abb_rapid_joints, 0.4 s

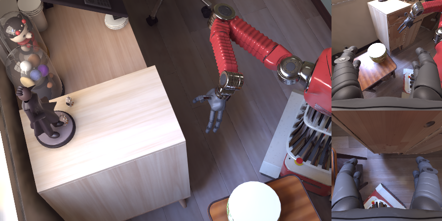R joints 95 112 -54 143 -98 90 -12, 391 -498 738, 32 -32 -89, -71 -70 0, 126, tips 18 -74 147, 18 74 147, -18 74 147, -18 -74 147. L joints 109 39 -19 121 -69 88 -81, 442 94 1031, 24 -85 -48, -97 -21 -12, 126, tips 18 74 147, 18 -74 147, -18 -74 147, -18 74 147. Torso joints 98. Camera 1232 -125 2511, -39 -26 -88, -43 90 -7
T_ROB_R: MoveAbsJ [95.2,111.6,-54.0,143.0,-98.0,89.9,-11.6], vmax, fine, tool0;
T_ROB_R: g_MoveTo 126.1;
T_ROB_R: Set_thumb [18.2,-74.2,146.7];
T_ROB_R: Set_index [18.4,74.1,147.0];
T_ROB_R: Set_middle [-18.4,74.2,146.8];
T_ROB_R: Set_ring [-18.4,-74.3,146.7];
T_ROB_L: MoveAbsJ [109.1,39.1,-18.9,121.1,-69.5,88.3,-80.7], vmax, fine, tool0;
T_ROB_L: g_MoveTo 126.1;
T_ROB_L: Set_thumb [18.4,74.0,146.6];
T_ROB_L: Set_index [18.4,-74.1,146.5];
T_ROB_L: Set_middle [-18.4,-74.1,146.5];
T_ROB_L: Set_ring [-18.4,74.1,146.5];
Set_torso [98.2];

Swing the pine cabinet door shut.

Stop;
